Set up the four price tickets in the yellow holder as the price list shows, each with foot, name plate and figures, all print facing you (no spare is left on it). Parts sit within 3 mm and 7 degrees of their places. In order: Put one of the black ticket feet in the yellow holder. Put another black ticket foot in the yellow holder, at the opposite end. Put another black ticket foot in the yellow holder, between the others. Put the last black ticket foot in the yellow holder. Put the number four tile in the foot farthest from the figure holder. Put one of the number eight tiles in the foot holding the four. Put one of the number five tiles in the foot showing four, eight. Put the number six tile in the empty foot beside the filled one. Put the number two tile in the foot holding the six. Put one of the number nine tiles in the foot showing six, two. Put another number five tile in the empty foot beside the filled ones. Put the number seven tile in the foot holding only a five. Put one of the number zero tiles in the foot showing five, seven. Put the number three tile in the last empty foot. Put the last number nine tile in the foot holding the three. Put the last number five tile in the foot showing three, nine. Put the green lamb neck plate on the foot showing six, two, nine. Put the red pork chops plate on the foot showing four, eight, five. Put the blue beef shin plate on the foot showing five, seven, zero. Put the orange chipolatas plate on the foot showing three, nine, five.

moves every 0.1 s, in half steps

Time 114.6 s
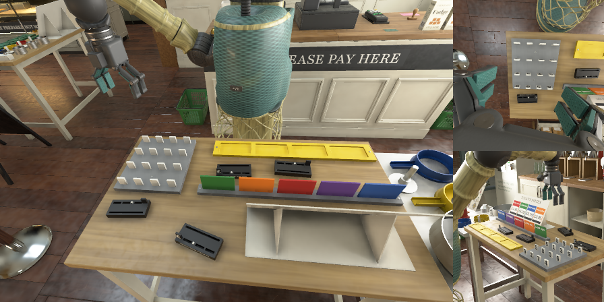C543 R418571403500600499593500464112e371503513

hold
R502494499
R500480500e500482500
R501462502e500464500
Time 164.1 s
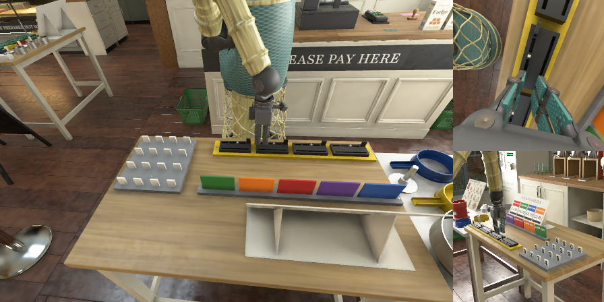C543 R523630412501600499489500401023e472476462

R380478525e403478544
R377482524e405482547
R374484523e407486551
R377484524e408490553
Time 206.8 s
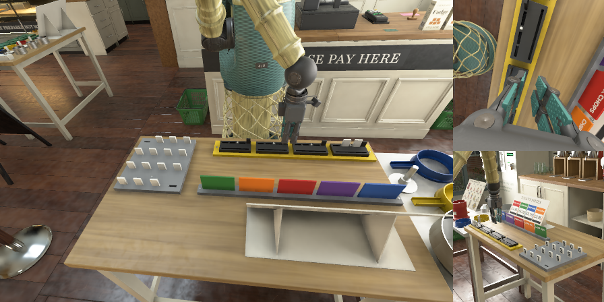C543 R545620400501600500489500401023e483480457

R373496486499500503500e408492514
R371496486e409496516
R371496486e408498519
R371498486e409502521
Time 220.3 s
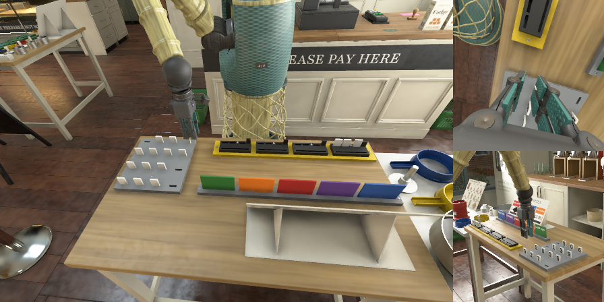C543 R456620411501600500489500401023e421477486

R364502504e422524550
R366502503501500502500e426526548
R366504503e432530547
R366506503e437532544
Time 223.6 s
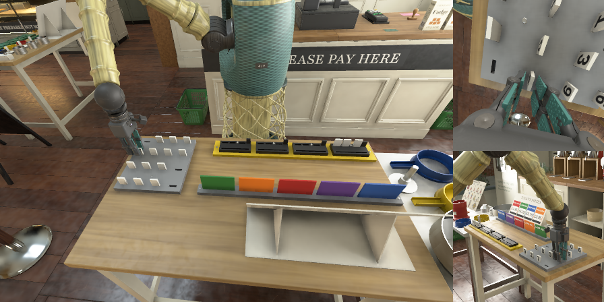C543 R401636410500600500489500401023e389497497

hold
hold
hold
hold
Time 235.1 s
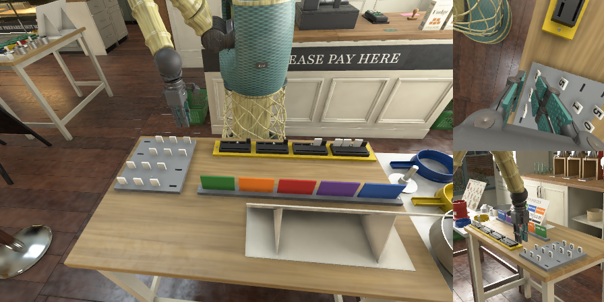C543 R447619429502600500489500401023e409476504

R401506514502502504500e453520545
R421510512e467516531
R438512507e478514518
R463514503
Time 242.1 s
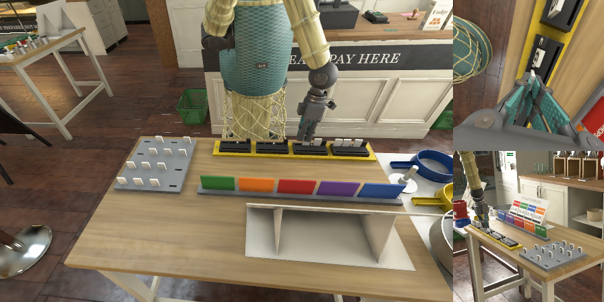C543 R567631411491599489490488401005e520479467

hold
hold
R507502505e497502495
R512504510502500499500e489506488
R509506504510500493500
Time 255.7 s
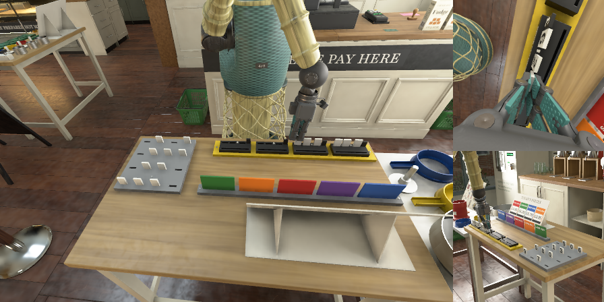C543 R560630412492599489489488401005e512477466

R511504508501500497500
R509506504510500493500
R500508500519498488500
R495510496518498486500
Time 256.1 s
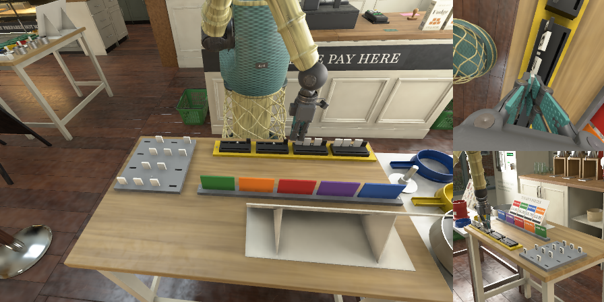C543 R561631412497600496489495401005e506479462

R494510497512500489500e447522464
R497506499507500496500e477512483
R501500502504500498500e492504493
hold
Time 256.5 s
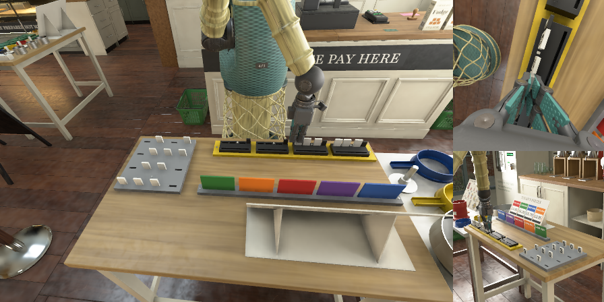C543 R560632411501600500489500401005e499482457

hold
R501502502
R501504502
R501506502
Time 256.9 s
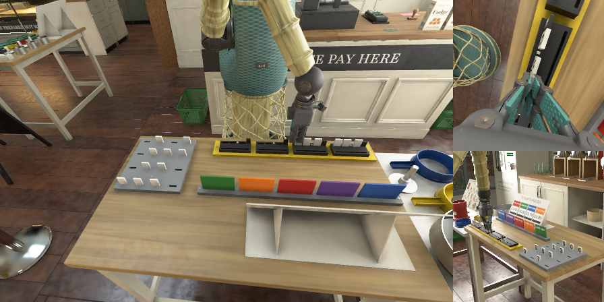C543 R560633411501600500489500401005e499482457

R500506500500500500514
hold
hold
hold
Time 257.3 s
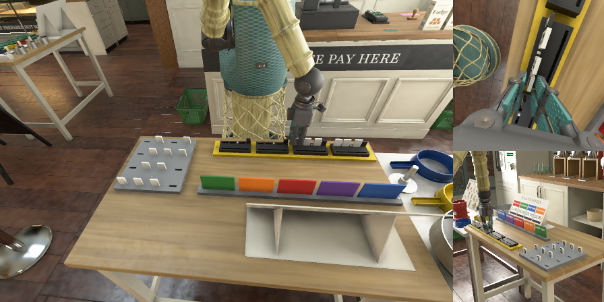C543 R560633411501600500489500401020e500482456

hold
hold
R503486501
R500470500
R489456501500500500503
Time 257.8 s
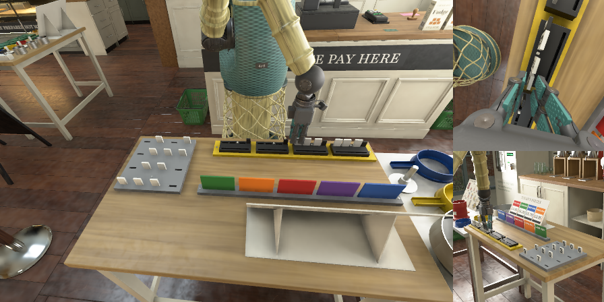C543 R561630411501600500489500401020e499481458

R475452500e456478519
R442462497e436480516
R408474496e421480517
R385484497e410482518
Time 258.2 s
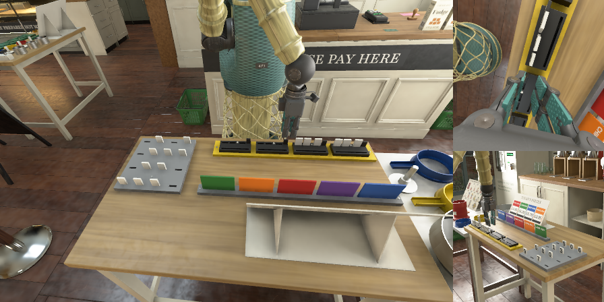C543 R548622411501600500489500401023e486476462

R376486497e406486520
R374490496501500502500e406488522
R372492497e407492524
R372494497e407496526
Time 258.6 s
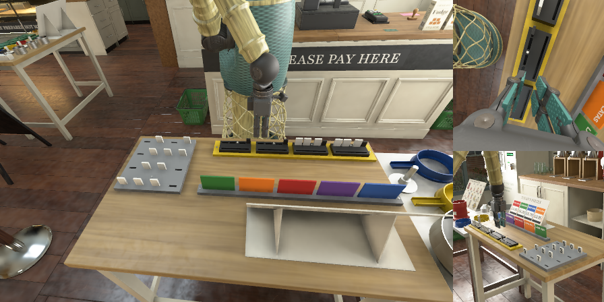C543 R521620410501600500489500401023e465473467

R372496497e408500528
R373498494501500502500e410504531
R373498494e413506532
R372500497e414508534
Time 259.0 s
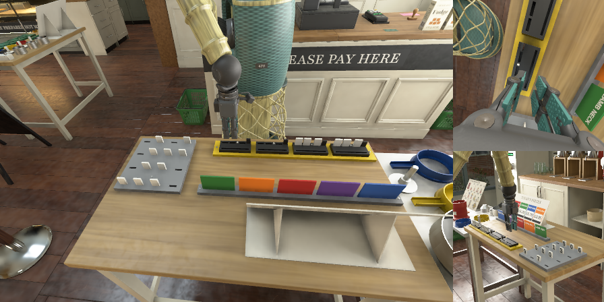C543 R494620409501600500489500401023e444474473

R372500497e417510535
R373504494e419516536
R375506494e423518534
R385508495e431520532
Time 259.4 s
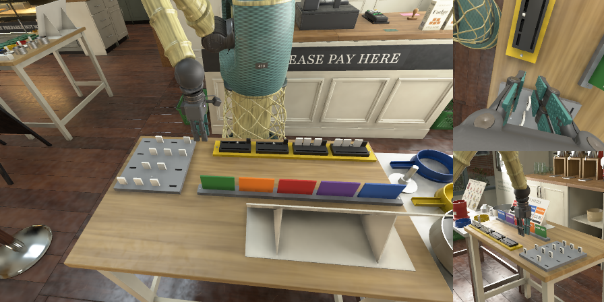C543 R467620408501600500489500401023e424478481

R397510498e443520525
R417512496e457518518
R437514497e471514509
R465516498e487510498
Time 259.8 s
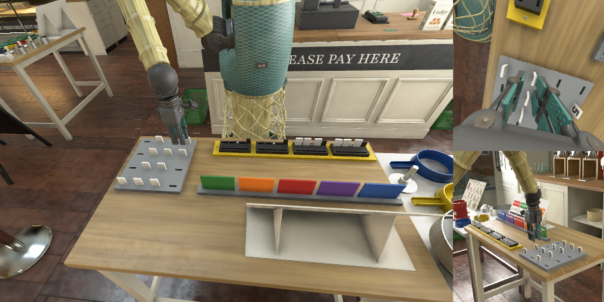C543 R448623407501600500489501401023e413482486

R488516499e502506490
R497510499e507502492
Re504500495
hold
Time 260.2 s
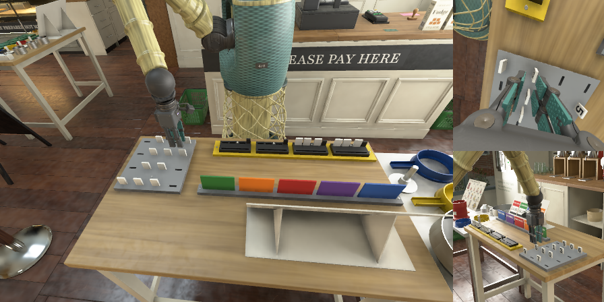C543 R446626407501600500489500401023e413483485

hold
hold
hold
hold
R501506493
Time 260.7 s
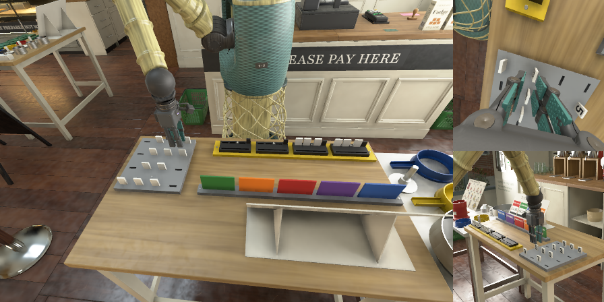C543 R446626407500600500489500401023e413483485

R500514487
R500528487
R500536491e503520471
R501534497e501518477
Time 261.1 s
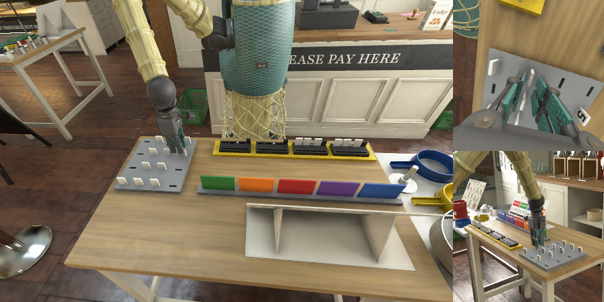C543 R446632405500600501489501401023e414486480

R500528500e502512483
R500518500e504508486
R501510502e503504492
Re501502497
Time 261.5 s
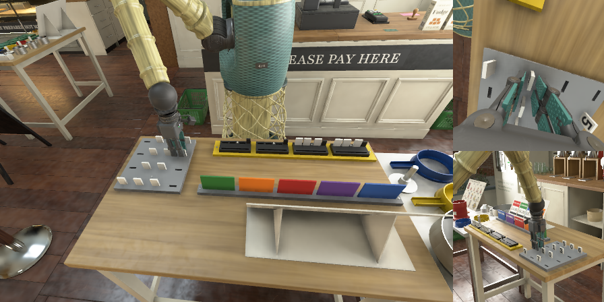C543 R446636405500600500489501401023e415488477

R500500500
hold
R502500499500498500477
hold
hold
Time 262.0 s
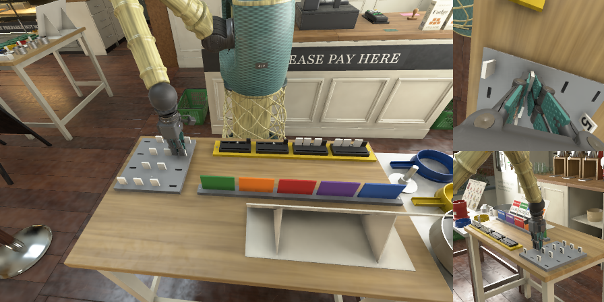C543 R446636405500600500490500401005e414488477

hold
hold
hold
R501488502
R501474502
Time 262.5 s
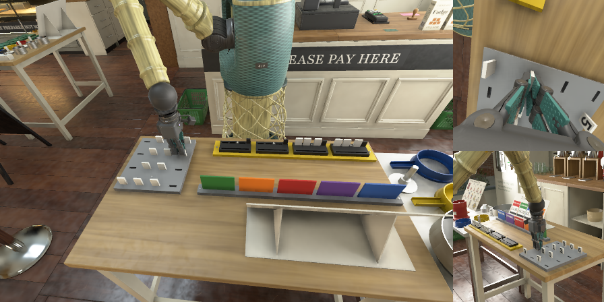C543 R446635405500600500490500401005e414487477

R500456500e494484528
R503442501e494480535
R521436500e506472533
R543440505499500503500e524468524
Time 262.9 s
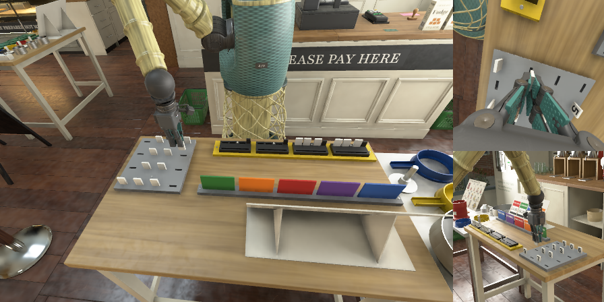C543 R447624405501600500489500401005e414483484

R578454507e550464505
R606466508497500504500e571462490
R621478511496500502500e586462480
R625486511496500502500e592466477
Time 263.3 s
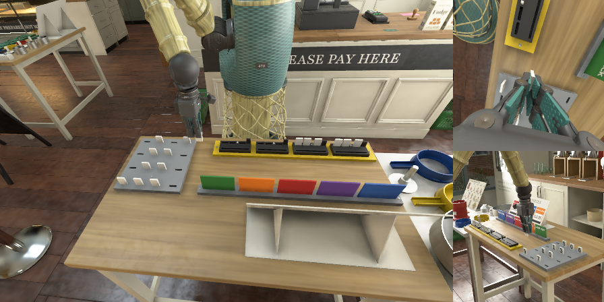C543 R468616407498600498490498401005e429474483

R625492511496500502500e595472475
R625498511495500503500e598476476
R625500511e601480477
R626502513496500500500e604484479
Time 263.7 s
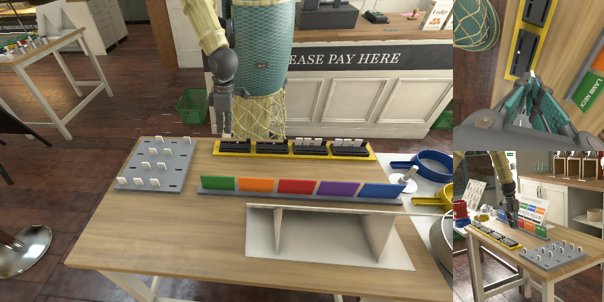C543 R495615409495600495490495401005e452468478

R625506511496500500500e605490481
R625510511496500502500e610496481
R625512511496500502500e610500485
R621514511496500500500e609504488
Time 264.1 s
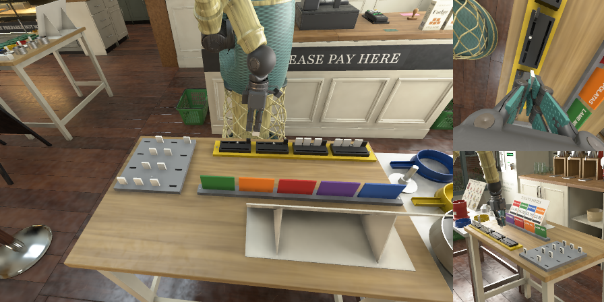C543 R522617412492599492490491401005e477467474

R607518510496500500500e597508487
R587524506496500500500e583512486
R554536503e561518484
R525542500e542520480
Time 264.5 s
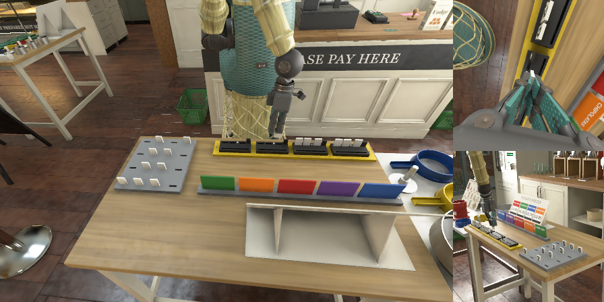C543 R540622414491599490490489401005e496469471

R507534501e525518483
R500522500e514510488
R500510500e506506495
R500504500e504502498
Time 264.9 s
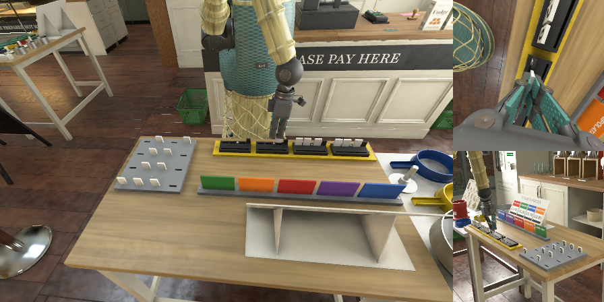C543 R541628414492599490489489401005e499472469

Re502502499
hold
hold
R503502501
R503506501
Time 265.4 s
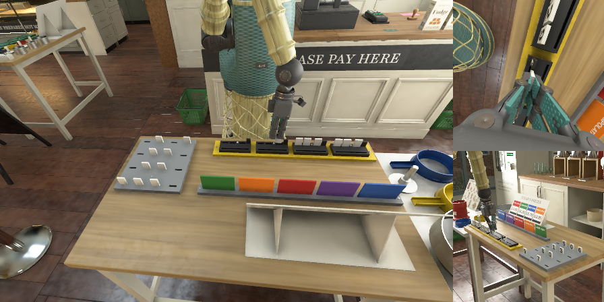C543 R541628414492599489490489401005e500472469

R503510501
R501510502
R501510502498500501500
R500510500
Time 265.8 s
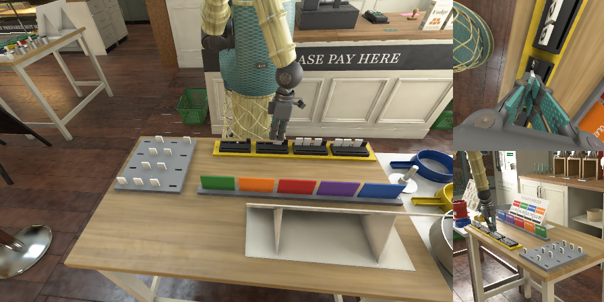C543 R542630414492599489490488401005e502473468

R500510500
R500500500
hold
hold
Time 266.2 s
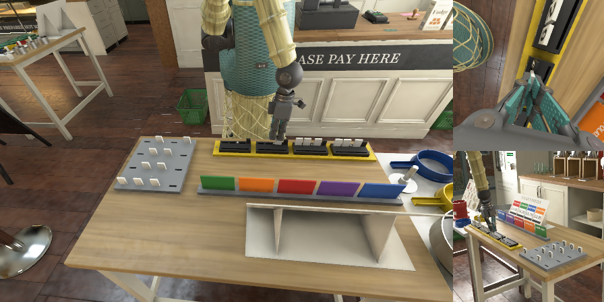C543 R542630414492599489490488401005e503473468

hold
hold
hold
R507502505
R513504507502500499500
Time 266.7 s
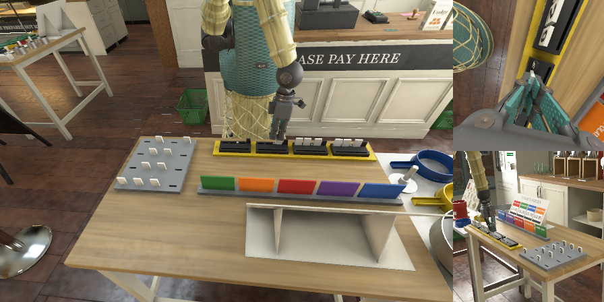C543 R542631414492599489490488401005e503473469

R509506504510500493500
R501508497519498488500
R495510496518498486500
R495510496512500489500
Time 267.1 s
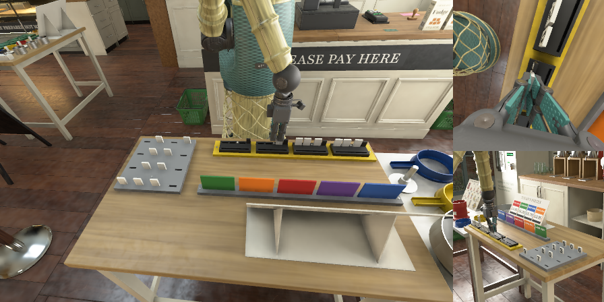C543 R542632413499600498489498401005e491476462

R499504498506500495500
hold
hold
R501504502
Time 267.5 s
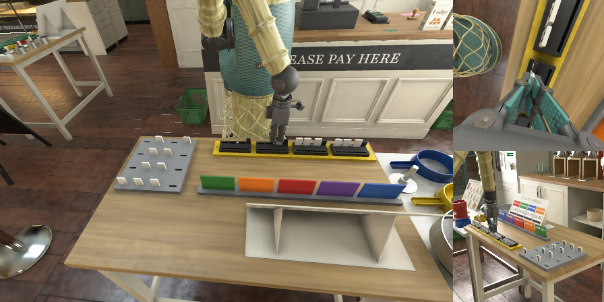C543 R542632413500600500489500401005e487478459

R501508502
R500508500
R500508500500500500514
hold
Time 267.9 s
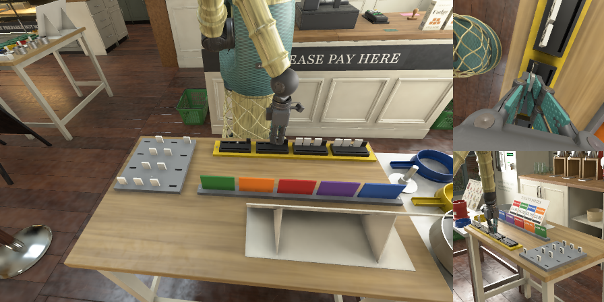C543 R542634413500600500489500401017e488479458

hold
hold
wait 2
R500486500e486496503
R498470501501500502503
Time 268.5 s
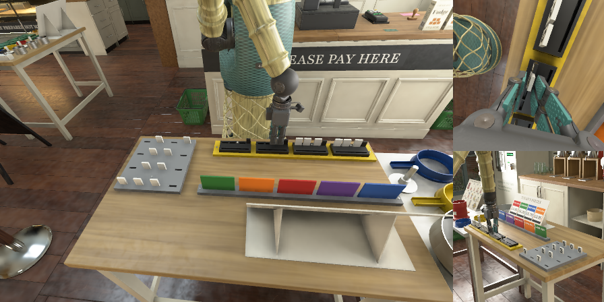C543 R542633413500600500489500401020e487479459

R490456503
R476452506
R440462511e433476531
R405474513
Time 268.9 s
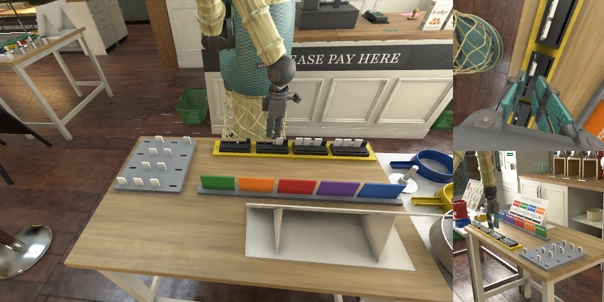C543 R535624414500600500489500401023e478474465

R383482518
R376484522e400482541
R374486523e394488544
R371490520e401492548
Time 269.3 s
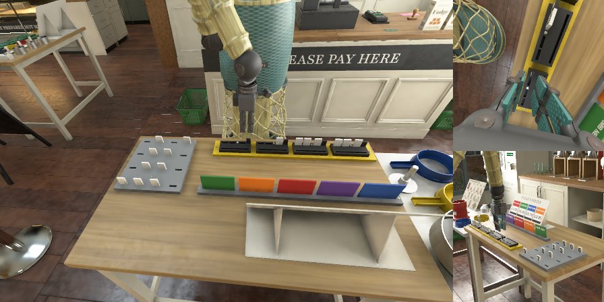C543 R509620419500600500489500401023e457470473

R371492520e405494552
R373494521e408498553
R373494521501500502500e410502556
R371496520e412504560
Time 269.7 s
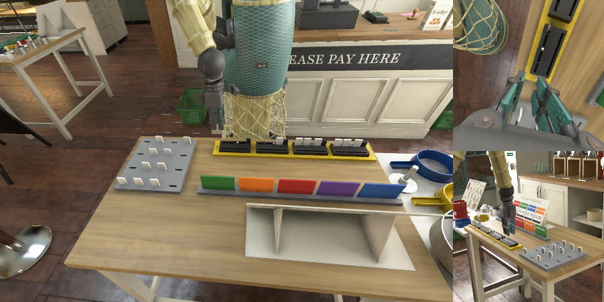C543 R482619423501600500489500401023e435470485

R371496520e414508563
R372496522e417512566
R372498522e423516568
R372500522e427518568
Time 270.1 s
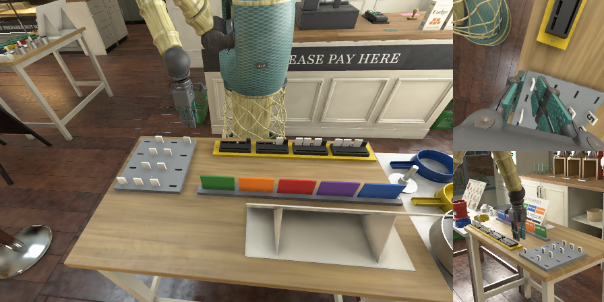C543 R454618427501600500489500401023e415473500

R371502520e431520566
R372502520e437522565
R383504518e447524557
R394508517e466514543
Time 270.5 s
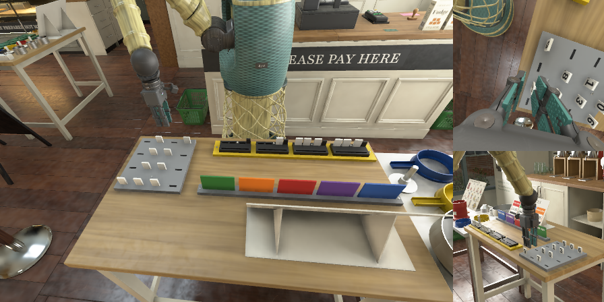C543 R427619432501600500489500401023e399479515

R414512513e494498519
R435512509e513488500
R463514506e522486486
R485514501e523488479
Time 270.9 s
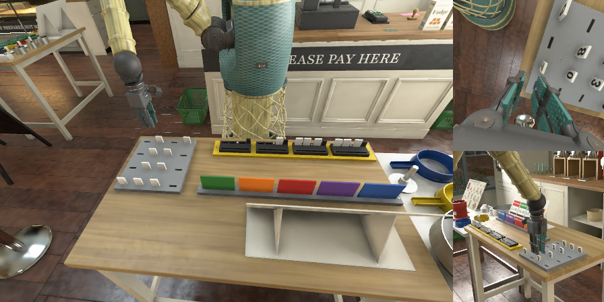C543 R413622434501600500489500401023e399479517

R496510500e523488479
Re523486483
hold
hold
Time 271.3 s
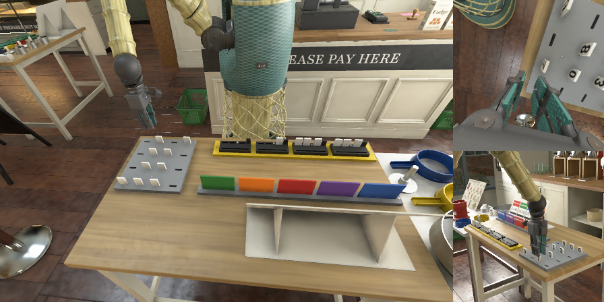C543 R413624434500600500489500401023e403477514

R500500500
hold
R502500499
R507500492
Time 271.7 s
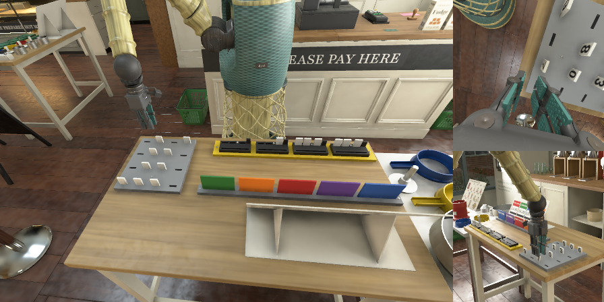C543 R413624434500600500489500401023e403477513

R513504482
R523514470
R529524465
R522534473
